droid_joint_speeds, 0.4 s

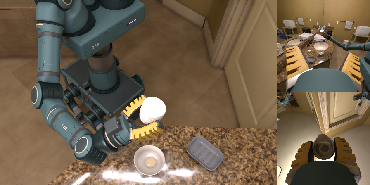R joints 60 111 122 79 152 -57 101, 652 -303 363, 39 74 54, -88 47 0, 49. L joints 21 19 3 100 65 83 51, 540 196 470, 19 -98 -7, -98 -18 -11, 87. Torso joints 216. Camera 834 -550 890, -39 42 -82, 72 70 2

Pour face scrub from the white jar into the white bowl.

[0.12, -0.04, -0.30, -0.07, 0.30, -0.04, -0.31, 0.55, 0.01, -0.01, 0.00, 0.01, 0.00, 0.01, -0.01, 0.00, 0.003]
